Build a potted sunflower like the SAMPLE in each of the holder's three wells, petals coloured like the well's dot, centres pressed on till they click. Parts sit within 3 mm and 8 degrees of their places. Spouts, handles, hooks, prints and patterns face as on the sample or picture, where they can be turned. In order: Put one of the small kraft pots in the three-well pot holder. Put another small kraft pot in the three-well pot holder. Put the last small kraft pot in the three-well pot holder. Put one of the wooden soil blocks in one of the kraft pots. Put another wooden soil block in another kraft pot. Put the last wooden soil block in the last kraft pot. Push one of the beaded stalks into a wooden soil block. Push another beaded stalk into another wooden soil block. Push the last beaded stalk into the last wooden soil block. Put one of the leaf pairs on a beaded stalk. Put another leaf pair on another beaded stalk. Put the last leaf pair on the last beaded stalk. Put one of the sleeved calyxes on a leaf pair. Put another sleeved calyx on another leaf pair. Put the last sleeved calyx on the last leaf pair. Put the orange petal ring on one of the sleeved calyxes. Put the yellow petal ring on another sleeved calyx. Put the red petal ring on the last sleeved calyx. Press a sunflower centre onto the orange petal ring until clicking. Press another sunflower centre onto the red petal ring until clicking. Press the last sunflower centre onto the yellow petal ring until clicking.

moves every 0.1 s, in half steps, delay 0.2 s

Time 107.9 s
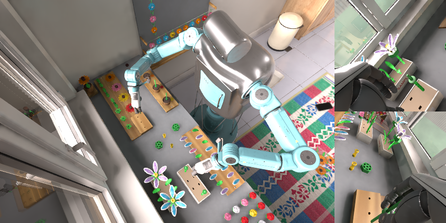C562 R438778406500600500494500400007t515535624i524557626m507557625e464753492 L521764304500600500594500535028t515475624i524432626m506432625e617713302

R508488610500532500500
R508492610501534498500e550450613
R506492603501532498500m500497498e553444601
R507492596501530498500e562468579
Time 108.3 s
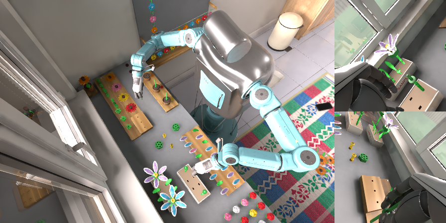C562 R439775429500600499470499405006t515535624i524557625m506557626e472744517 L521764304500600500594500535028t515475624i524432626m506432625e617713302

R509492597503530499500e577502559
R507492605502530501500e594528544
R507494612502530501500
R506500613503528499500
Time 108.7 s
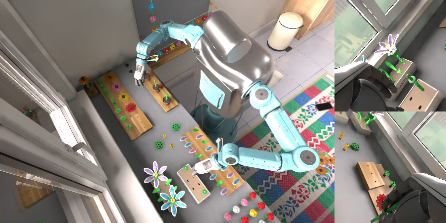C562 R441772450500600499450499413006t515536624i524557625m506557625e489743531 L521764304500600500594500535028t515475624i524432626m506432625e617713302

R507510612503524499500
R508524608501518498500
R506534583501512498500
R504540547
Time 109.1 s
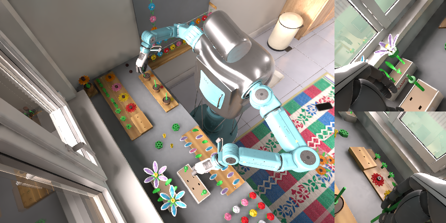C562 R442774473500600499436499423006t515536624i524557625m506557625e510750534 L521764304500600500594500535028t515475624i524432626m506432625e617713302

R502532520t499505499m500497499
R501518509t499503499i500498499m500498499
R500508504
hold
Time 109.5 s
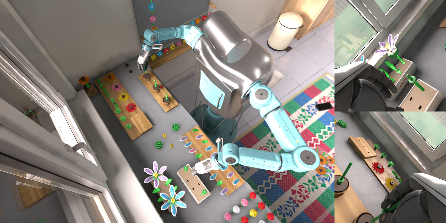C562 R443780480500600500434500425007t515535624i524557625m506557625e516752533 L521764304500600500594500535028t515475624i524432626m506432625e617713302

Rt500504499
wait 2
R500504500498500499500
R501508503496500498500t500505498
R501514503496500500500
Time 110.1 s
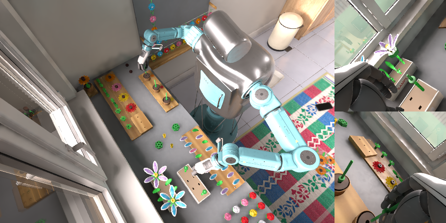C562 R443781480501600499434500425007t515535624i524557625m506557625e516752533 L521764304500600500594500535028t515475624i524432626m506432625e617713302

R501516503496500500500m500497499
R500516500498500499500t500505499i499498499
R500514500
R500512500
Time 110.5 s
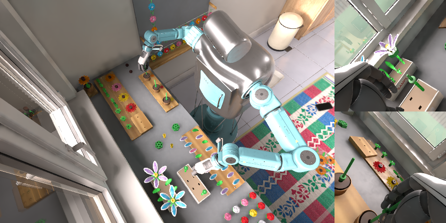C562 R443784481501600497434498425007t515535624i524557625m506557625e518754532 L521764304500600500594500535028t515475624i524432626m506432625e617713302

R500510500
R500508500
hold
hold
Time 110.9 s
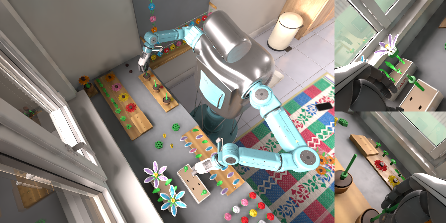C562 R443786481501600497434498425007t515535624i524557625m506557625e519754532 L521764304500600500594500535028t515475624i524432626m506432625e617713302

hold
R500502500
hold
hold
Rt500504499m500498499
Rt500501500i500499500m500499500
Rt500499500i500501500m500501500
Rt500499500i500502500m500502500
Rt500498500i500502500m500502500
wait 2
R500496500i500501500m500502500
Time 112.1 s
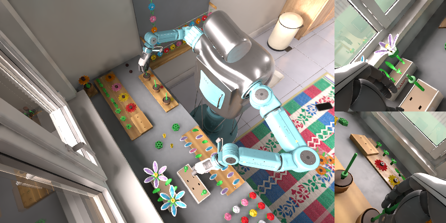C562 R443786481501600497434498425011t515533624i524559625m506559625e519754532 L521764304500600500594500535028t515475624i524432626m506432625e617713302

R500490500i500502500
R500484500504500502500
R500482500507500503500
R501486498
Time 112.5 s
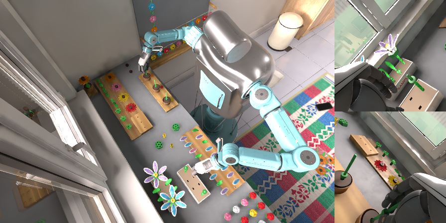C562 R443784481501600498434499425013t515533624i524561625m506561625e518754532 L521764304500600500594500535028t515475624i524432626m506432625e617713302

hold
R500500500
hold
Rt500503500i500498500m500497500
Rt500505500i500496500m500495500
hold
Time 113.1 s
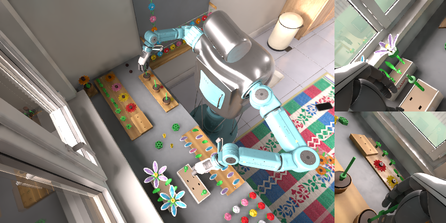C562 R443783480500600500434500425013t515533624i524561625m506561625e518753533 L521764304500600500594500535028t515475624i524432626m506432625e617713302

Rt500501500i500501500m500499500
Rt501504499i500498500m500498499
Rt500501500m500499500
Rt500502500i500499500m500499500
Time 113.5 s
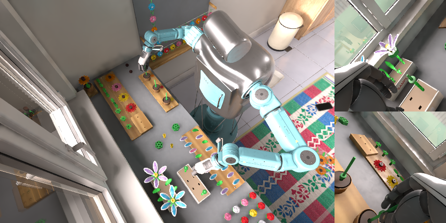C562 R443783480500600500434500425006t515537624i524558625m506557625e518753533 L521764304500600500594500535028t515475624i524432626m506432625e617713302

Rt500505499i499498499m500497499
Rt500499500i500499500m501500500
Rm500501500
Rt500497501
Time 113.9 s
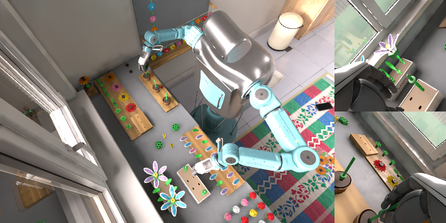C562 R443783480500600500434500425000t515541624i523556625m506554625e518753533 L521764304500600500594500535028t515475624i524432626m506432625e617713302

hold
hold
R500508500
R500518500
R502524501
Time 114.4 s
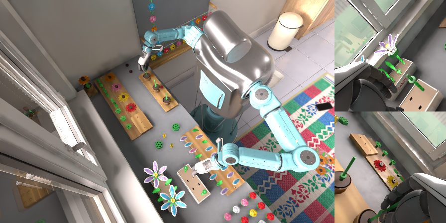C562 R443783480500600500434500425003t515537625i524556625m506556625e518753533 L521764304500600500594500535028t515475624i524432626m506432625e617713302

R501530503t500501500m500502502
R501532503
R502534501m501503503
R502532501
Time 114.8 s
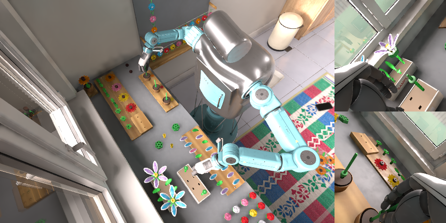C562 R443787481499600500434499425002t515537625i524556625m506554623e519754532 L521764304500600500594500535028t515475624i524432626m506432625e617713302

R501528503m501505503
R501520503m501505503
Rt500500499m501506503
R502508501m500506504
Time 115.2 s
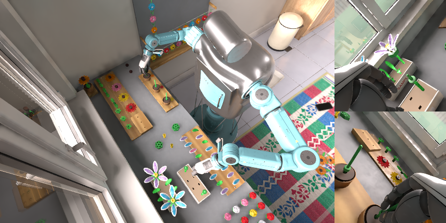C562 R443791481499600500434499425002t515538625i524556625m506554624e520755531 L521764304500600500594500535028t515475624i524432626m506432625e617713302

Rm500506504
Rm500506504
Rm500506503
Rt500500501
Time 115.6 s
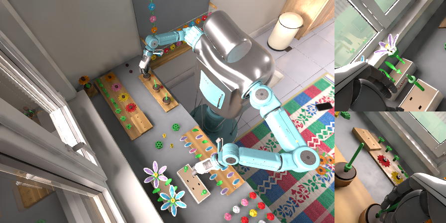C562 R443792481499600500434499425002t515538624i524556625m506555625e521755531 L521764304500600500594500535028t515475624i524432626m506432625e617713302

hold
R500508500
R500512500
R501516503m501506503
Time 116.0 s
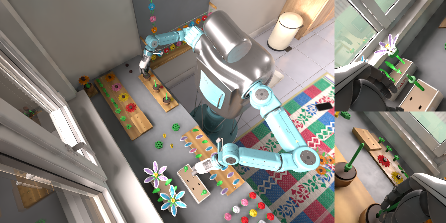C562 R443792481499600500434499425003t515538625i524556625m506556626e521755531 L521764304500600500594500535028t515475624i524432626m506432625e617713302

R501520503
R502518501
hold
hold
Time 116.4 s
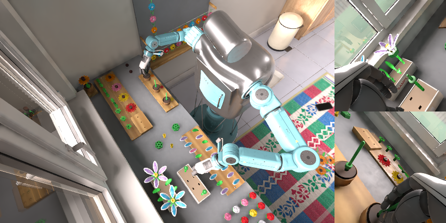C562 R443793481499600500434499425002t515538625i524556625m506555625e521756531 L522764304500600500594500535028t515475624i524432626m506432625e617713302

R502508501t500498499i500502500m500509503
R500502500t500492500i500508500m500516503
Rt500488500i500512500m500523502
Rm500522501
R500502500m500509500
